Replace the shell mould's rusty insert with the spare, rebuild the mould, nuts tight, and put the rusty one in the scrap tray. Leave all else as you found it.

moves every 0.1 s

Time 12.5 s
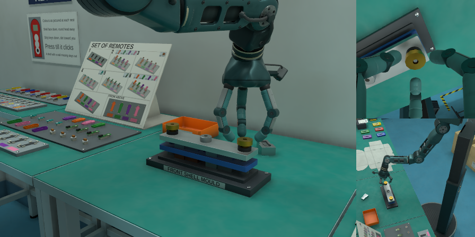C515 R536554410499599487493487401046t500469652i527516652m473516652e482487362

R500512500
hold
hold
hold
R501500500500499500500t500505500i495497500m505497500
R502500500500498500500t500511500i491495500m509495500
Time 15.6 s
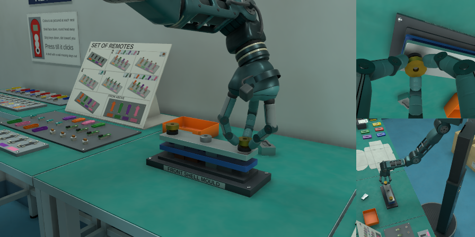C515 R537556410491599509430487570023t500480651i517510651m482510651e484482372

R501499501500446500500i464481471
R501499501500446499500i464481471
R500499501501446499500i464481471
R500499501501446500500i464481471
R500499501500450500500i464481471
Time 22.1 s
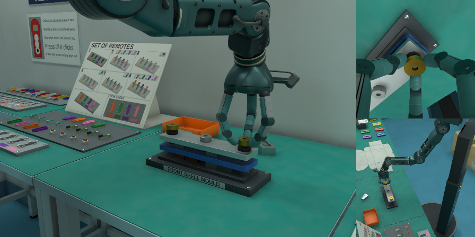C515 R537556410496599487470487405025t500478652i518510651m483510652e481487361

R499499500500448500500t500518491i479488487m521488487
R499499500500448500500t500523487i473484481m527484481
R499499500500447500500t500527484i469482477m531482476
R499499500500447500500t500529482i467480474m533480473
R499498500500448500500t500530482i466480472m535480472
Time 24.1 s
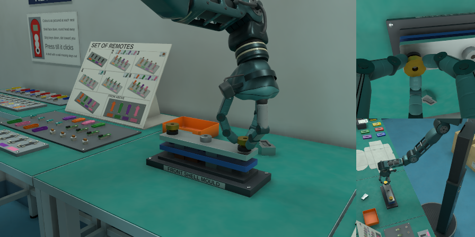C515 R537556410493599512459487590023t500479651i517510651m483510651e487479374

R501498499501447498500i466478471m535478471
R501498499501448498500i466478471m535478470
R501498499501447499500t500531480i465478469m536478469
R501498500501447500500i465478469m536478469
R501498500501447499500i465477469m536477468
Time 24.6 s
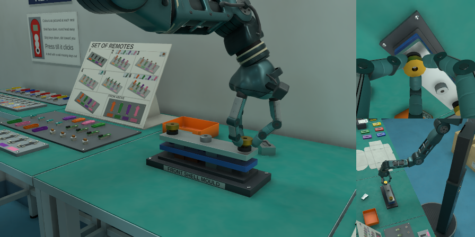C515 R536556410486599501402486517023t500479651i517510651m483510651e480486367

R501498500502447499500t500532479i465477468m536477467
R501498500502451499500t500533479i464476467m537476466
R502498500501469499500t500534478i463476466m538476465
Ri463476465m538476465
R502498500501498500500i463476465m538476465
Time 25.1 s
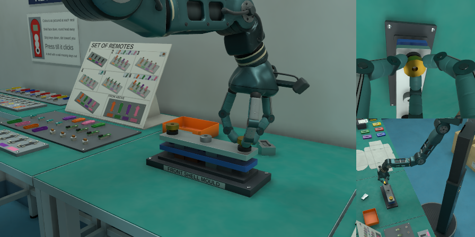C515 R536556410489599493413487453023t500479651i517510651m484509651e478488363

Ri463476465m538476465
Ri464476465m538476465
Rt500526485i470480476m530480476
R501498500501501500500t500510496i489492494m512492494
R501498500501502500500t500499500i500500501m500500501
R501498500501503500500t500499500i501500500m499500500
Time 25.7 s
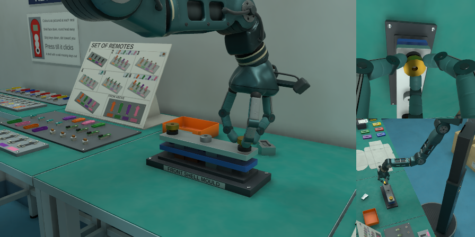C515 R536555410488599494412487454027t500477651i518510652m482510652e478488362

R501499500500508500500t500499499i501501499m499501499
R501500500500525500500t500499500i501501499m499500499
R501500500500542500500t500496500i505503500m496502499
R500500499500551500500t500493501i506503501m494503500
R500500500500553500500t500493501i505503501m494504500
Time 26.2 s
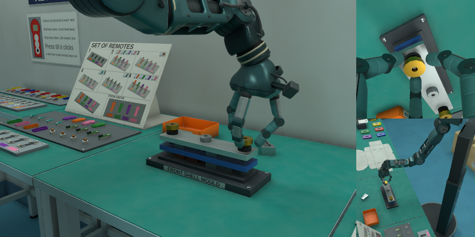C515 R537555410487599502402487515039t500471652i523513651m476514652e479487365

R500500500500553500500t500498501i503502501m496502501
R500499500500553500500i502501501m499501501
R500500500500553500500
R500500500500553500500
R499500500500552500500
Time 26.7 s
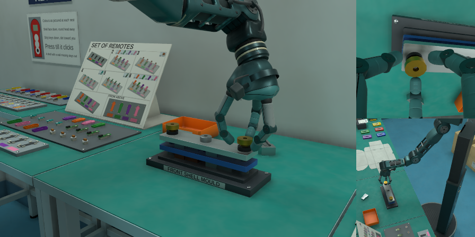C515 R537555410495599513458486590043t500470652i525515652m474515653e486481373

R499499500499552500500
R500499500500552501500
R500500500500553501500
R500500500500553500500
R500499500500552500500
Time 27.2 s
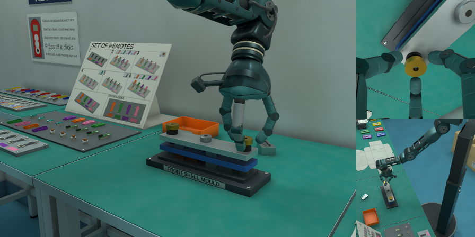C515 R536555410507599511550486585043t500470652i525515652m474515653e494473378

R500500500500552500500
R500500500500553500500
R500500501500553500500
R500500500501552500500
R500500500501552500500
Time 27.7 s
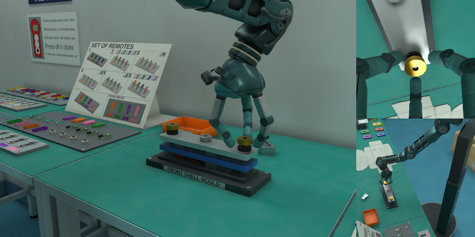C515 R536556410514599501599486507043t500470652i525515652m474515653e497474374

R500500500501553501500
R500500500500553501500
R500500500500553500500
R501500501500552500500
R500500500501552500500
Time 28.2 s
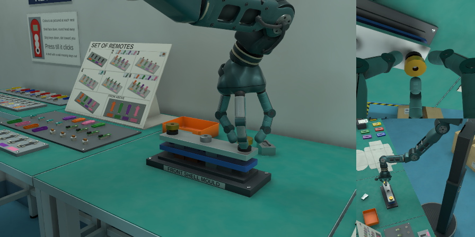C515 R537555410508599489561487422043t500470652i525515652m474515653e491481366

R500500500501552500500
R500500499500553500500
R501500500500553500500
R500500500500552500500
R500500500500552500500
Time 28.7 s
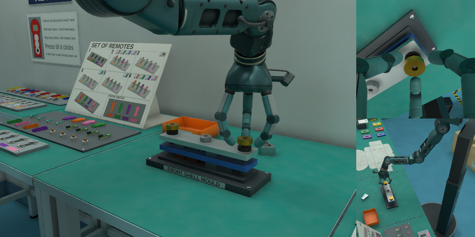C515 R537555410497599487479487403043t500470652i525515652m474515653e482487362

R500500500500549499500
R500500501500531499500
R500500500500512500500
hold
hold
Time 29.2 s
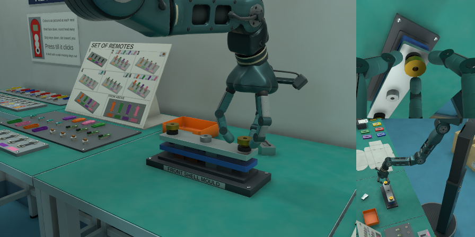C515 R537555410492599490437487424043t500470652i525515652m474515653e479488361

R499500500500498500500t500502500i498499500m503498500
R499500500500497500500t500505500i496497500m505497500
R499500500500497500500
R500500500500497500500t500505500i496497500m505497500
R500500500500496500500t500505500i496498500m504498500
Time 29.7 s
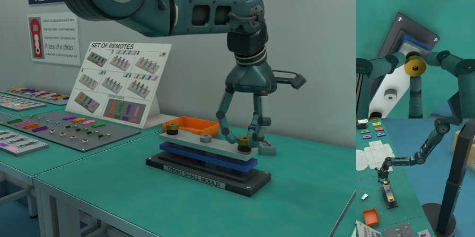C515 R537555410493599489441487421031t500476652i521512653m480512653e479488361

R500500500500492500500t500505498i494496497m507496497
R499500500500476500500t500516492i480489488m520488488
R499500500500458500500t500522488i473485482m528484481
R499500499500449500500t500522488i473484482m527484481
R500499499500448500500t500524486i470482478m530483478
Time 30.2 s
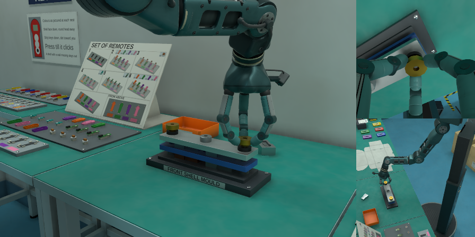C515 R536556410501599487499487401024t500479651i518510651m483510651e482487362

R500499499500447500500t500528483i465479472m535480472
R500499499500447500500t500532479i460477465m539478466
R500498499500447500500t500535476i458476460m541476461
R500498499499448500500
R501498499499448500500t500534477
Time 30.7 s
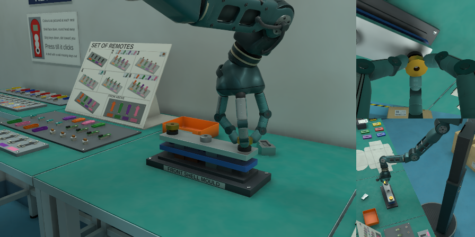C515 R536556410511599493581486443023t500480650i518510651m484509651e491481366

R501498499499447500500i457475459
R501498500500447500500
R501498500500448500500
R501498500499448500500
R500498500499447499500
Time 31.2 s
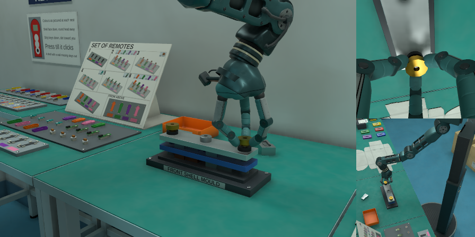C515 R537556410512599505593487534023t500480650i518510651m484509651e497473374

R500498500500447499500
R500498500500447500500
R500498500499447500500
R500498500499447499500
R500498500500448499500
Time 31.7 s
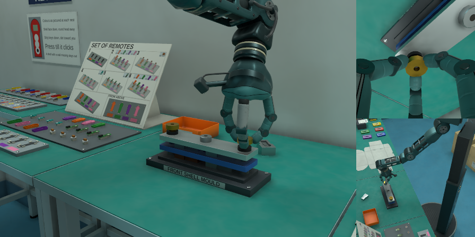C515 R537556410503599513524487596023t500481650i518510651m484510651e494473378

R500498500500447499500
R500498500500447499500
R500498500501447499500
R499498500501447499500
R499498500501447499500
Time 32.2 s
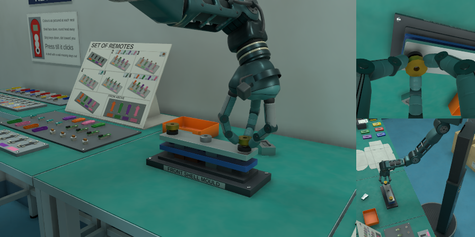C515 R537556410491599510434487574023t500480650i518510651m483510651e485481373

R499498500500447499500
R499498500501447499500m541478461
R499498500501447499500m541478461
R499498499501447499500t500533478m541478462
R499498499501447499500m541478462
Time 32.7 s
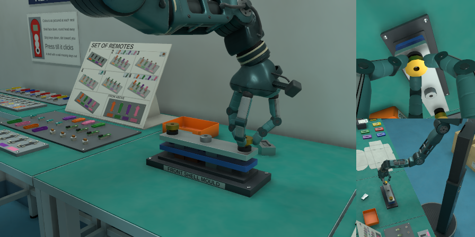C515 R537556410487599497402487488023t500480650i518510651m483510651e479487366

R499498499501451500500m542478461
R500498499501469500500m542478461
Rm542478462
Rm542478462
Rm542478462
Rt500526485i465480472m534482474
Rt500509496i486492493m513493493
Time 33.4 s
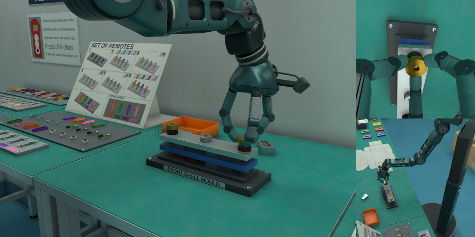C515 R537555411489599493413487453023t500480650i518510651m483510651e478488363

R500498498501501500500t500499500i500500501m500500501
R500499498501503500500t500499500i501500500m499500500
R500499499501509500500t500499499i501501499m499500499
R500500499500526500500t500499499i502501499m499500499
R500500499500543500500t500496500i505503500m496502499
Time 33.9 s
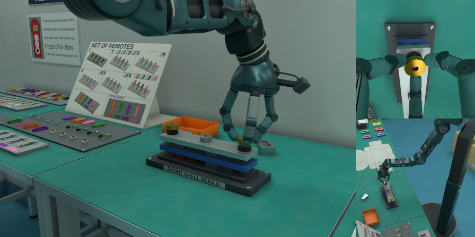C515 R537555410487599496406487469030t500476650i520511651m480511651e478488363

R500500499500551500500t500494501i505503501m494503500
R500500500500552500500t500494502i504503501m494504501
R500500500500553500500t500497501m496502501
R500499500500553499500t500499501i502501501
R500500500500553499500
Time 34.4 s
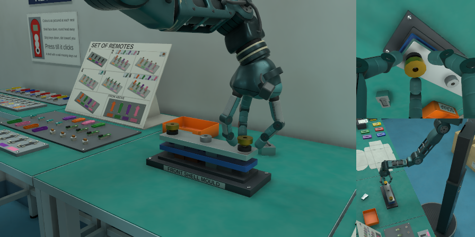C515 R537555410490599508420487559042t500470652i525514652m474515652e482484370

R499500500500553500500
R499500500500552501500
R500499500500552500500
R500499500500552500500
R500500500500553500500
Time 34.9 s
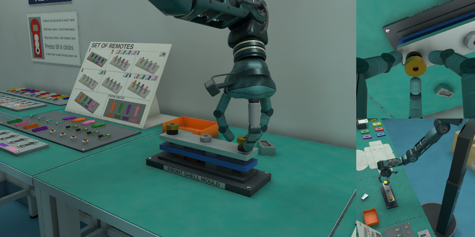C515 R536555410501599513504487599043t500470652i526515653m474515652e491476376

R500500500500553500500
R500499500500552501500
R500499500501552501500
R500500500501553500500
R500500500500553500500
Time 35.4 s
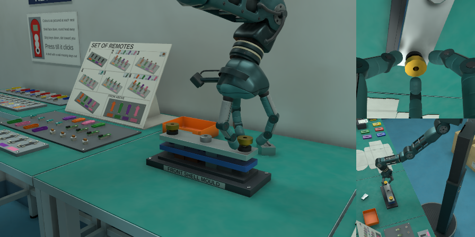C515 R536555410512599507584486552043t500470652i526515653m474515652e497472376

R500500500500553500500
R500500501500553500500
R500500500500553500500
R500500500501552500500
R500500500501552500500
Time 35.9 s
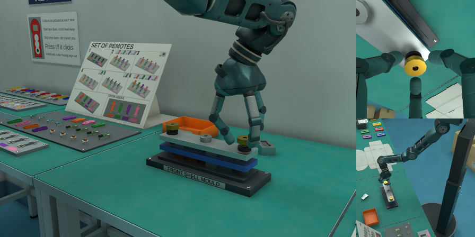C515 R537555410513599494590486459043t500470652i526515653m474515652e493478369

R500500500501552500500
R500500500500552500500
R500500500500553500500
R501500500501553500500
R501501500501552500500
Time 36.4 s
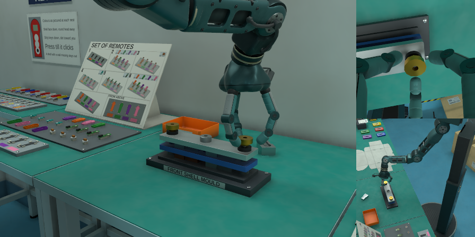C515 R537555410502599487517487402043t500470652i526515653m474515652e485485363

R500500500500552500500
R500500500500553500500
R500500500500549500500
R500500501501531500500
hold
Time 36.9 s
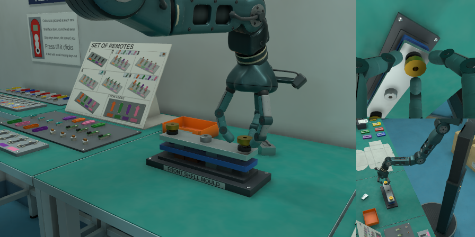C515 R537555410492599490438487422043t500470652i526515653m474515652e479488361

hold
hold
R499500499499499500500t500505500i495497500m504498500
R499500500499498500500m508495500
R500500500500497500500t500505500m504498500
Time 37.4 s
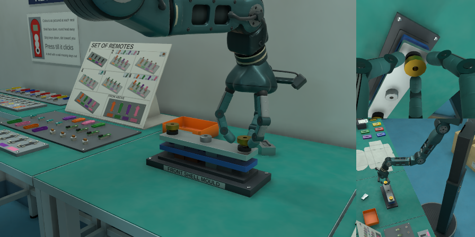C515 R537555410492599490439487422034t500475652i522513653m478512652e479488361

R500500500500497500500t500505500i495497500m504498500
R500500499500496500500t500504499i494497498m504497499
R500500500500492500500t500517492i478488488m521488489
R499500500500475500500t500527485i467481476m532481477
R499499500500458500500t500523488i472484481m527484482
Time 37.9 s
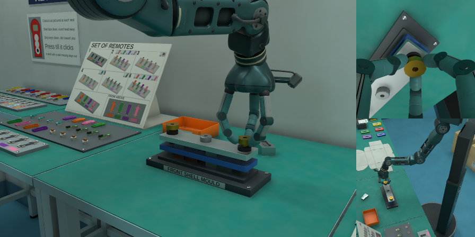C515 R537555410496599488462487408024t500479651i517510651m482510651e480488361

R499499500500450500500t500521489i474485483m526485483
R498499500500448500500t500523487i472484480m529483480
R498499499500447500500t500525486i469482477m532482477
R498499499500447501500t500528483i466480473m534480473
R498499499499447501500
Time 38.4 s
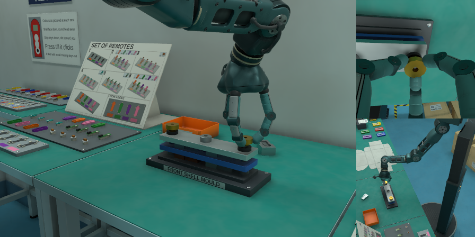C515 R537555410508599489554487417024t500480651i517510651m482510651e487484364

R499499498499448500500
R499499498500448500500i466480472m535479472
R499499498500447500500
R499499498499447500500
R500498498499448500500i465480472m536479471
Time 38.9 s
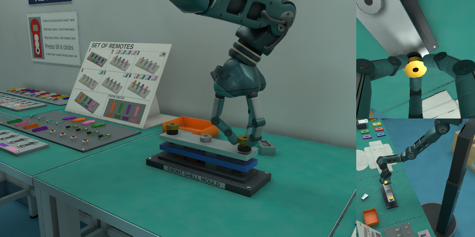C515 R536555410514599500599486497023t500480651i517510651m482510651e495476371

R500499497499448500500
R500499498500448500500t500528483i465480471
R501498498500448500500
R501498498500448499500
R501499498500448499500
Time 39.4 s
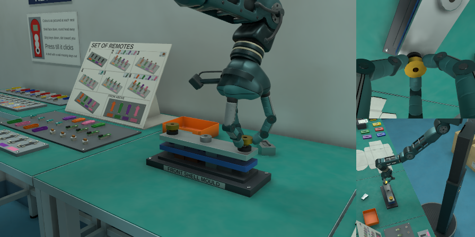C515 R536555410508599511559486580023t500480651i517510651m482510651e496472377

R502499499499448499500
R502499499500447499500
R502498499500447499500
R502499500500448499500
R502499500500448499500
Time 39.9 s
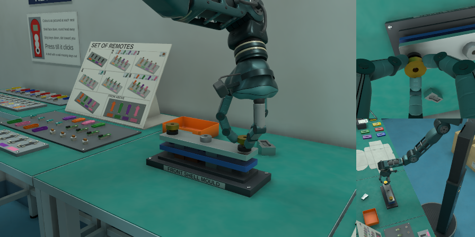C515 R536555410495599512467487594023t500480651i517510651m482510651e489478375

R502499500500447499500m536479470
R502499501500447500500
R501499501500448500500
R501499501501448500500
R501499501501448500500i465480471m537478469
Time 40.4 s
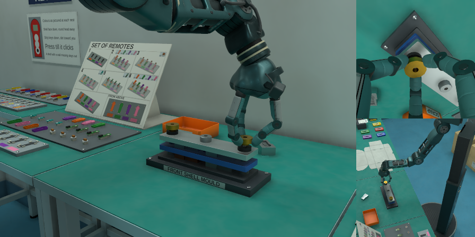C515 R537555410487599504407487535023t500480651i517510651m482510651e481485368

R500498501501448499500
R500498501500447499500
R500499501500451500500
R500499501500469500500
Rt500526485i467481474m535479472
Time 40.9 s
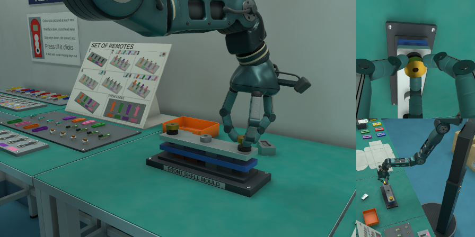C515 R537555410489599494413487453023t500480651i517510651m482510651e478488363

Rt500523488i470483478m532481476
R500499500500500500500t500524487i469483477m532481475
Rt500527485i466481473m535479471
Rt500522488i472484480m530482478
Rt500508497i489494495m511493495
R500499500500501500500t500499500i501500500m500500501
R500499500500503500500t500499500m499501500
R499500500500508500500t500498499i501501499m499501499
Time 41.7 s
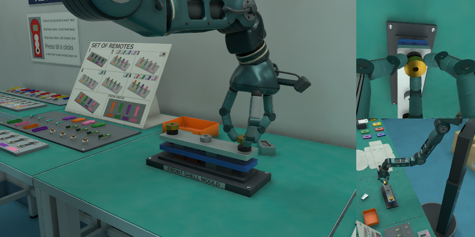C515 R537555410489599494412487454028t500478651i519511652m480511652e478488363

R499500500500525500500t500498499i501501499m499501499
R499500499500542501500t500495500i505503500m496503500
R500500499500551500500t500494501i506504500
R500500499500553500500i505503501m496502501
R500500500500553500500
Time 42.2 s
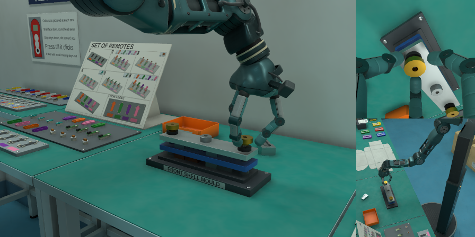C515 R537555410487599504404487524040t500471651i525514652m476514652e480486367

R500500500500553500500t500499501
R500500500500553500500m499501500
R500500500500553500500
R500499500500552501500
R500499499500552501500
